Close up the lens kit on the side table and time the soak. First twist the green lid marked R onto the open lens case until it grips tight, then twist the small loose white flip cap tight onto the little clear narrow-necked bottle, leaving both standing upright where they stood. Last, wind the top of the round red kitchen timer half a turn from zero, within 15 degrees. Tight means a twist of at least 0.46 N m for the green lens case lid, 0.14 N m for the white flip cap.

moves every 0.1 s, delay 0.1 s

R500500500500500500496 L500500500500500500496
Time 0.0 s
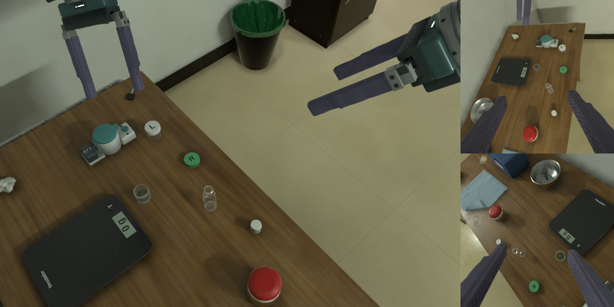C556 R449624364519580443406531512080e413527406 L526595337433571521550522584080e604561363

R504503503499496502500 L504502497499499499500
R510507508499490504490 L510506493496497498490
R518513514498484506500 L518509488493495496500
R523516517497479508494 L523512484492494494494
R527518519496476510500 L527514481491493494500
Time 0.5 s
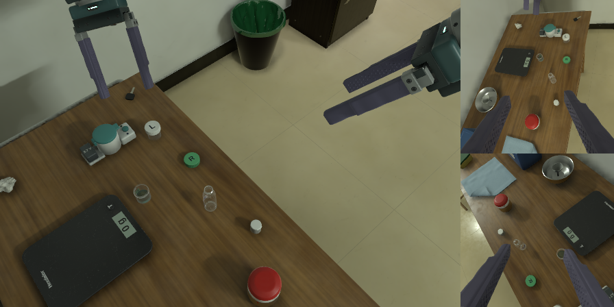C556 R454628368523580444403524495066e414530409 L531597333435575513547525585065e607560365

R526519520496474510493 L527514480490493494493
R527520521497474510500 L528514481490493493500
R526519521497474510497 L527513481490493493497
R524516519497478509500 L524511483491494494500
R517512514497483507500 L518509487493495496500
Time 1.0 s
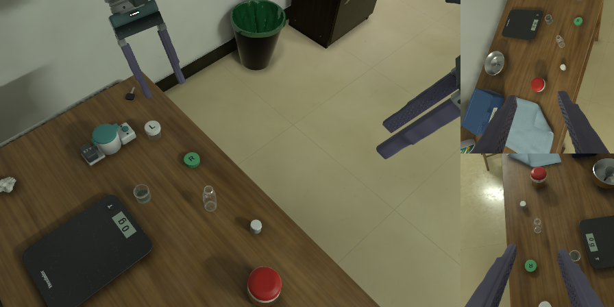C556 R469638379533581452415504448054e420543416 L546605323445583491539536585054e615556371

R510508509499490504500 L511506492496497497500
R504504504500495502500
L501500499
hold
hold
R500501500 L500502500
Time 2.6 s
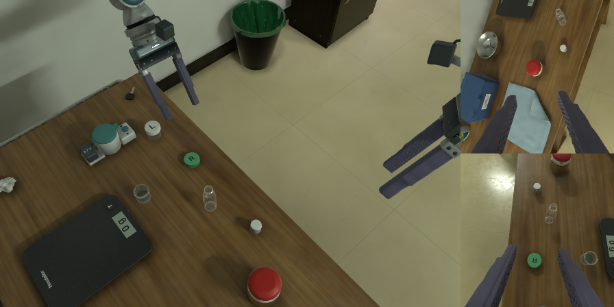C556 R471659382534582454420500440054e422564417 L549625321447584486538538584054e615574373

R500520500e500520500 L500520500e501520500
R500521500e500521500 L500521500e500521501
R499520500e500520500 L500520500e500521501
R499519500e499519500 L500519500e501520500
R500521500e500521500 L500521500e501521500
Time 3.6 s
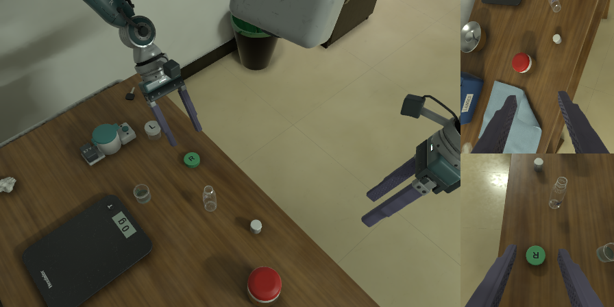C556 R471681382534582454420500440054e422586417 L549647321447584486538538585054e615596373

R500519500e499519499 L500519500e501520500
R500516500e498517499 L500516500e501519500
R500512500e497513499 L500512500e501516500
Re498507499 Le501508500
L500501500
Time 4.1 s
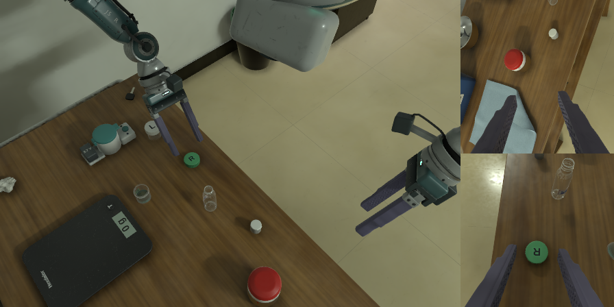C556 R471689381534582454420500440054e421594417 L549655321447584486538537585054e616604372

hold
hold
hold
R502514496
R504526492
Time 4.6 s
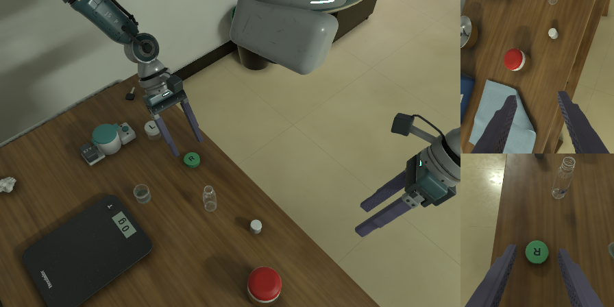C556 R471691381534582454420500440054e422595417 L549655321447584486538538585054e616604372

R506526491
R503517495
R501508498
hold
hold
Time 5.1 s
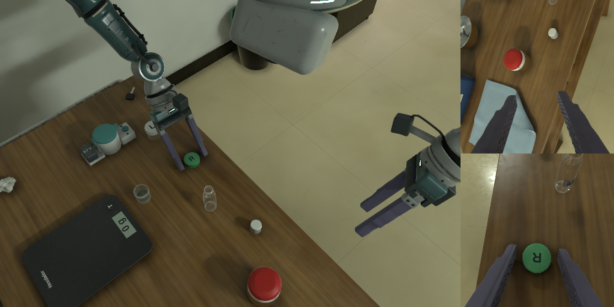C556 R473699378534582454420500440054e426602418 L549655321447584486538537585054e616604372

R500500501500500499460
R500500501500500499460
R500500500500501500460
hold
R500500500500500500460
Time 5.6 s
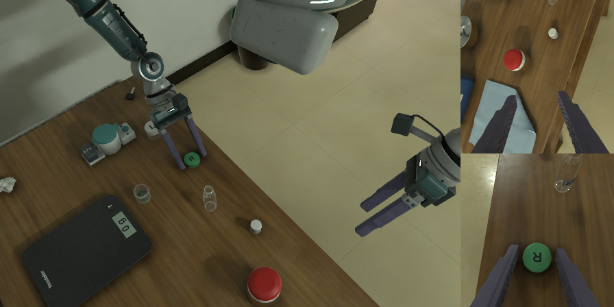C556 R473699379535582454420500440044e426602418 L549655321447584486538537585054e616604372

R500501500500499500460
hold
hold
hold
hold
R499493500
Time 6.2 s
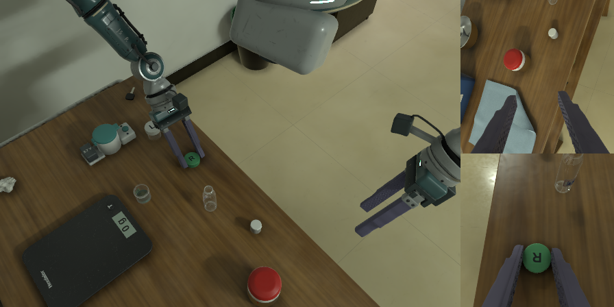C556 R473699379535582454420500440036e426602418 L549655321447584486538537585054e616604372

R500485499
R502474497
R506465493500498500500
R510456486500496500500
R515455477499494500500
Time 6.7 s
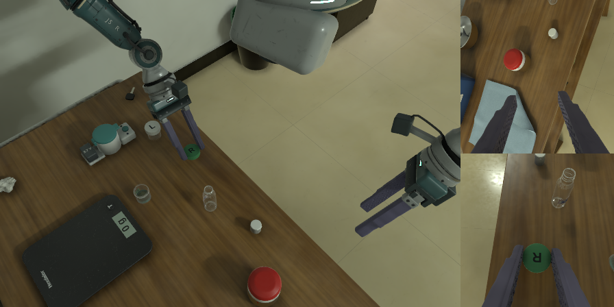C556 R475684376536582455422500438036e419592413 L549655321447584486538538585054e616604372

R519466465499492500500
R522480454500490499500
R524491447500489499500
R523496445500489499500
R523499445500489500500
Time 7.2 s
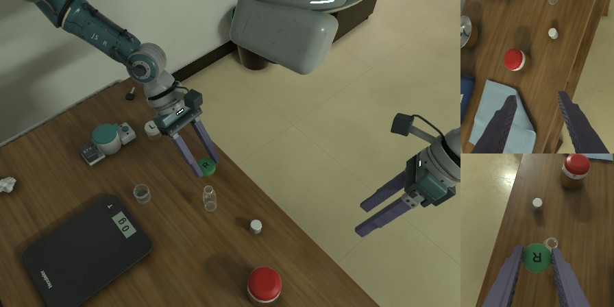C556 R485674356542582461432500427036e418593402 L549655321448584486538538585054e616604372

R525499446500488500500
R533499453500485500500e520507445
R542499463500482499500e525498437
R550503480500479500500e533490434
R552509494500477500500e542485437
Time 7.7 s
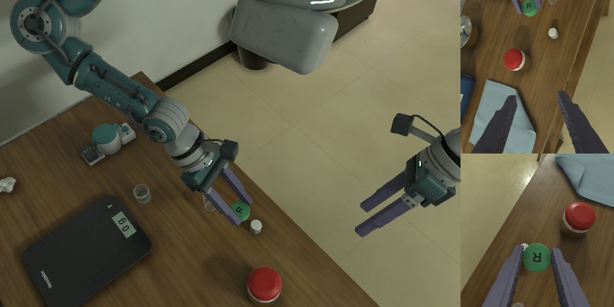C556 R506675332553582476458501409036e432597368 L549655321448584486538538584054e616604372

R543524494500482500500e552488445
R531537488500489500500e561493456
R519535487500494501500e557496470
R511527489500496501500
R505523491499498500500
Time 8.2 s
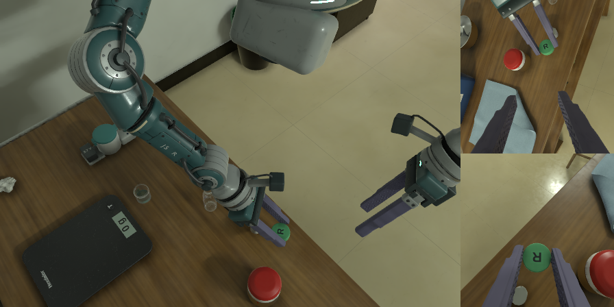C556 R521688328556582487477501403036e456594349 L549655321448584486538537585054e616604372

R504521493499499500500
R503521498
R501517500
R499511501
R499506500500500500518
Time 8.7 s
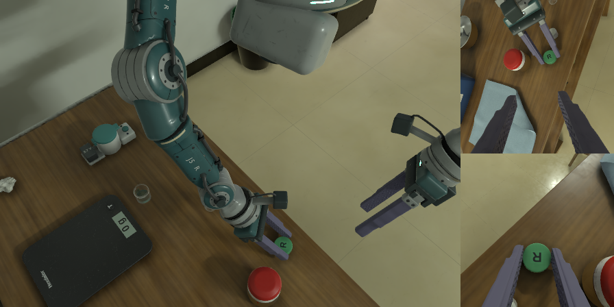C556 R523698326556582488478500402036e469600350 L549655321448584486538537585054e616604372

hold
hold
hold
hold
hold
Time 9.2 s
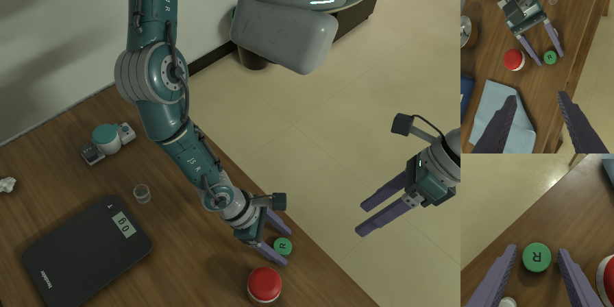C556 R523699326557582488479500402054e469601351 L549655321447584486538537585054e616604372

R499497501
R495488501
R491481501500503502500
R489478502500511504500e463490503
R486479502500520506500e458500513
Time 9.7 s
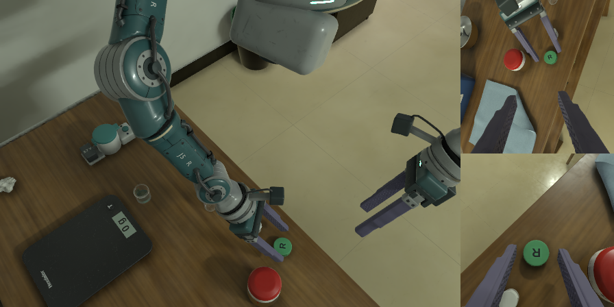C556 R520692327553583484472500404054e460597350 L549655321447584486538538584054e616604372

R477482499501527509500e462504517
R466485495503530510500
R453487494508531511500
R445488494511532511500
R444489497511533512500
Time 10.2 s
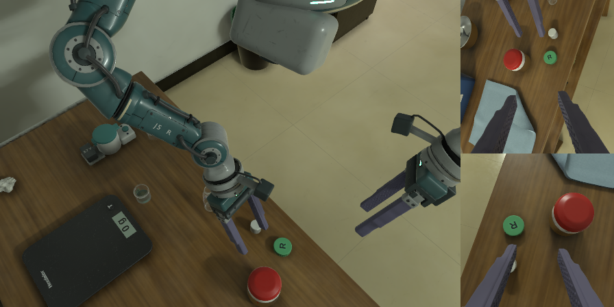C556 R500684324525593471428498431054e444594355 L549655321447584486538538584054e616604372

R445489503507533512500
R451489510500530510500
R456488517492526508497
R461488525484522507500
R465488530479520505496
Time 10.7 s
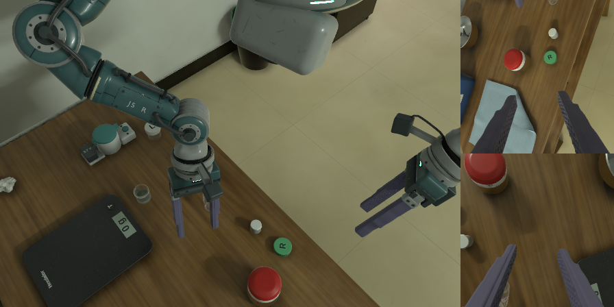C556 R477678328496593464405485472054e436591360 L549655321447584486538538585054e616604372

R468487534476519503500
R469486535475519503500 L496502501500501498500
R470485538475518502500 L486505503500503492500
R471485537474516501496e496522543 L474509505501506485500
R471485536473515500500e498521549 L464512507502508479500
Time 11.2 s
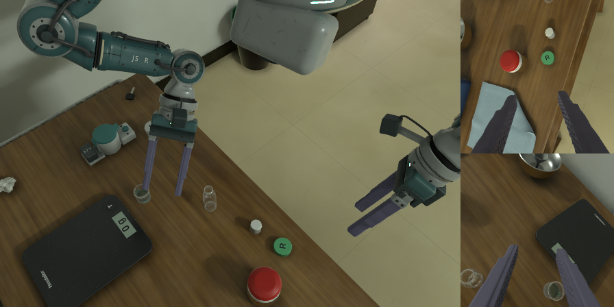C556 R459669347473567431404479517046e427602382 L544657322456589490546532583054e610607367

R474487533473515500500e504520546 L459513509502510476500
R479488525475517499500e511520539 L458513509502511475500
R485491517477517498500e515519531 L462511508502510477500
R490494510482515498500e515516522 L469508506502508481500
R495497505488510498500e512511513 L479505504502506488500
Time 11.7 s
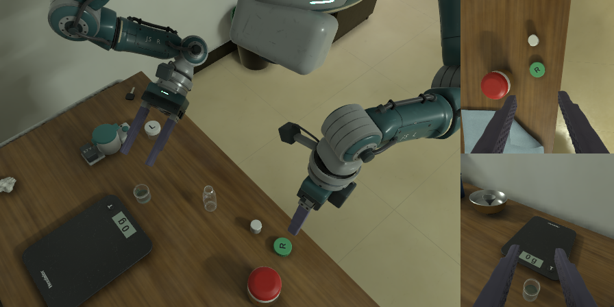C556 R448663358452536420413496550046e431611401 L524664326495600499567505574054e577611350

R498499501494505499500e506506506 L490502502501503494500
hold
hold
hold
R500502500 L499502500
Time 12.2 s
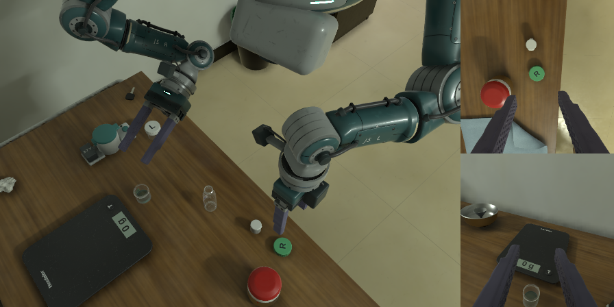C556 R448663359449532420416500554046e433613402 L521664326500600500569500572054e572610349

R500506500e500506500 L500506500e501506500
R500514500e500514500 L500514501e501514500
R500521501e501521500 L500521501e501521500
R500527501e502524500 L500526500e500523501
R500526500e502524500 L500526500e500523501
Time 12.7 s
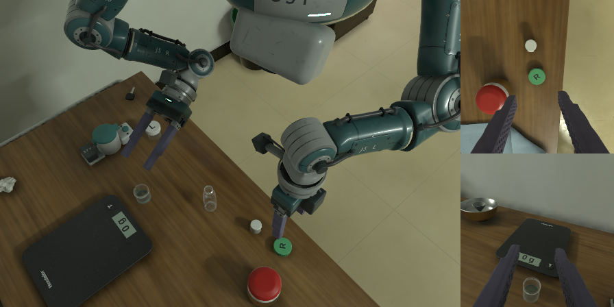C556 R448671359449532420416500554046e433620402 L521673326500600500569500572054e572618349

R500524500e501522500 L500524500e500522501
R500520500e500521500 L500521500e500521500
R500522500e500522500 L500522500e500522500
R500521500e500521500 L500520500e500522500
R500520500e500521500 L500520500e500521500
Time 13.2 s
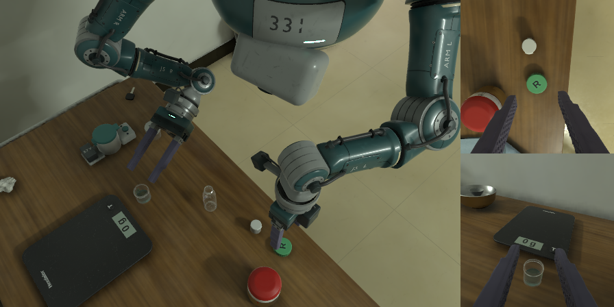C556 R448683359449532420416500554046e433632402 L521685326500600500569500572054e572629349

R500515500e498519500 L500515500e500519499
R500508500e497512500 L500508500e500513498
hold
hold
hold
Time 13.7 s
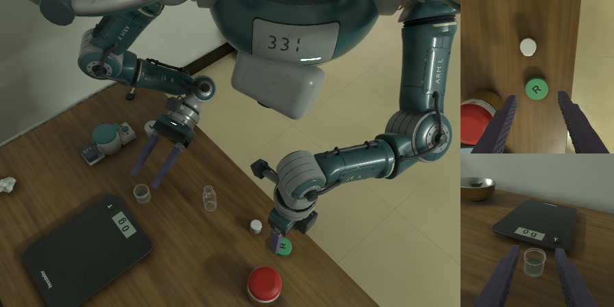C556 R448687359449532420416500554046e432637402 L521688327500600500569500572054e572635349

hold
R498516494e505504503 L500516500
R495529488e510508506 L499529499
R495528490e510508506 L500527500
R496518494e506505504 L500517500
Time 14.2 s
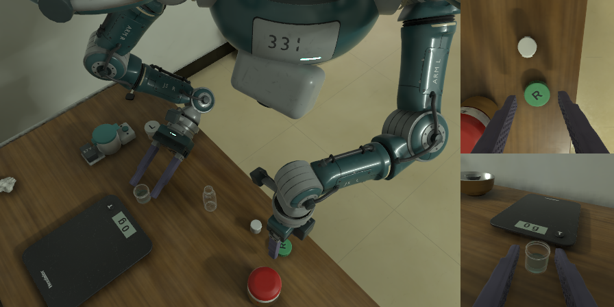C556 R446695356449531420416500554046e435639403 L521696326500600500569500572054e571636350

R498509498 L500508500
hold
hold
R500500500500499500460 L500501500500501500460
R500500499500499500460 L500501500500501500460
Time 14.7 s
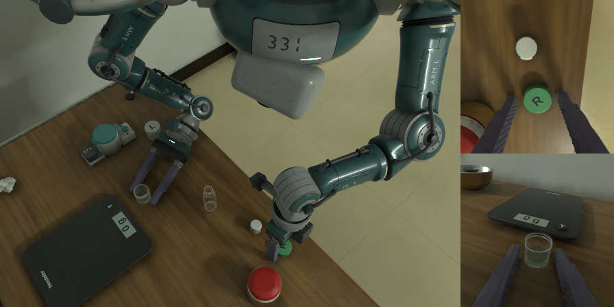C556 R446698355449532420415500553046e436640405 L521699326500600500569500572054e571637351

R500500500500500500460 L500500500500500500460
R500500500
L501500500500500500460
R500500500500500500463 L500500500500500500463
hold
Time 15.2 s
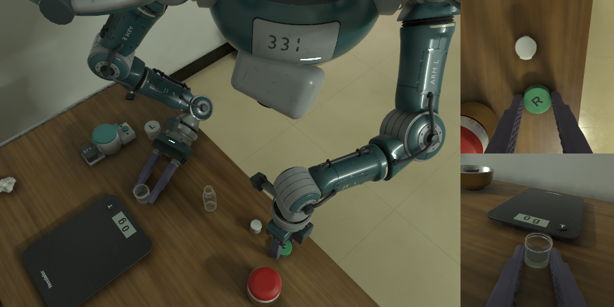C556 R446698355449532420415500553031e436640404 L521699326500600500570500572036e571637351

hold
hold
hold
hold
hold
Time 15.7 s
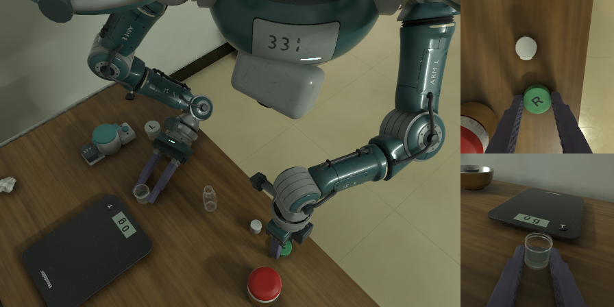C556 R446698355449532420415500553031e436640405 L521699326500600500569500572036e571637351

R500493500 L500494500
R500486500 L500488500500501500500
R501478499500498500500 L500482500500502500500
R504472497499494500500 L500479500501502500500
R509466492499487500500 L500477500501502500500
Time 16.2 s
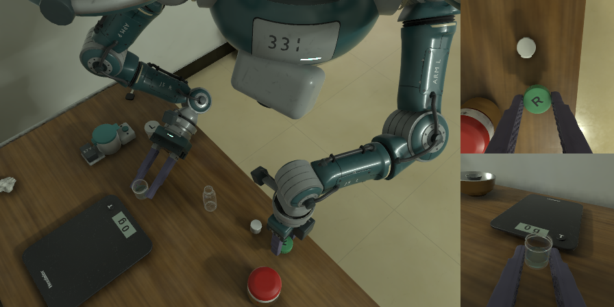C556 R447690354453532418413500550031e431636405 L521692326500600500571500570036e572635350

R515465486499480500500 L500477500
R523474477499477501500 L500477500500502500500
R531487469499476501500 L500477499500502500500e501488490
R537495464499475500500 L500477499500502499500e502484487
R538498464500475499500 L498476500500502500500e501482486
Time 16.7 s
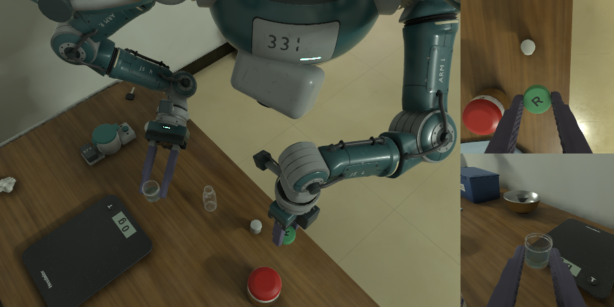C556 R460679342487531406401500513031e423626401 L521680326500600500573500568036e572630345

R539498470500475500500 L494478501501503500500e498483487
R540497477501475500500 L491479501501504500500e493482488
R541496486501476500500 L485482502500505500500e488482489
R542495492500475500500 L480484502500506500500e484481490
R541495498500475500500 L478487503500506500500e481481491
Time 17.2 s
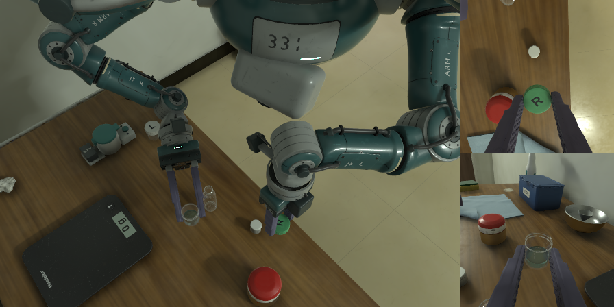C556 R479677332524532408403500475031e422624396 L516670327500600500578500563036e570623340

R538495500500476500500 L477488502500506500500e481481493
R534495501500476499500 L476489502500506500500e480481495
R528495502500476499500 L477489502501506500500
R518497502501480500500 L481491502501505501500
R509499501501485500500 L486494502500504501500
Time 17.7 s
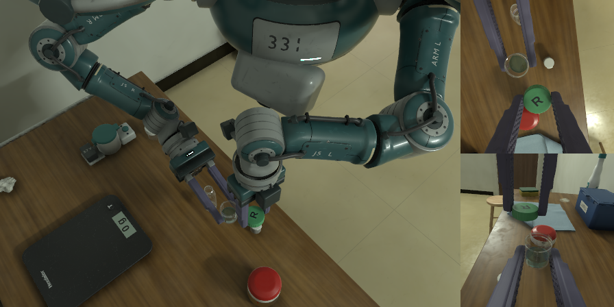C556 R496674332560531426423500437031e420620391 L504664328500600501584499554036e559613337

R503500500500492500500 L493497501
hold
hold
hold
L492503509500494500500
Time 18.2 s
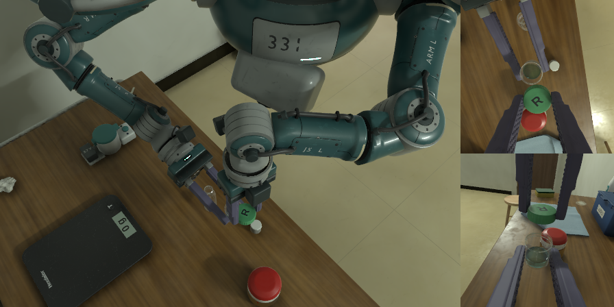C556 R497674332567531433429500429031e419618390 L502663328500600500585500552036e556612337

L484505518500488500500e486500505
L485507517499490500500e487498504
L493506508499495500500e494497501
L499506502
L500505500
